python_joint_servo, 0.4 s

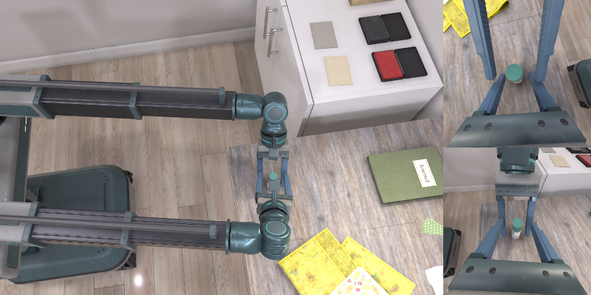R joints 12 188 188 52 -88 91, 857 -143 76, 19 77 -61, 97 -24 0, 60. L joints -12 220 221 34 -87 94, 857 -139 24, -7 -55 -83, -99 13 0, 53. Torso joints 485. Camera 718 -437 1018, 1 40 -92, 99 -13 -4
right.servo_j([0.201, 0.188, 0.188, 0.910, -1.542, 1.594])
right.gripper.move(0.060)
left.servo_j([-0.212, 0.220, 0.221, 0.587, -1.524, 1.635])
left.gripper.move(0.053)
torso.move(0.485)

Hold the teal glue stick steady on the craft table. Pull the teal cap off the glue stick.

right.servo_j([0.201, 0.188, 0.188, 0.908, -1.541, 1.593])
right.gripper.move(0.010)
left.servo_j([-0.213, 0.221, 0.222, 0.587, -1.525, 1.637])
left.gripper.move(0.000)
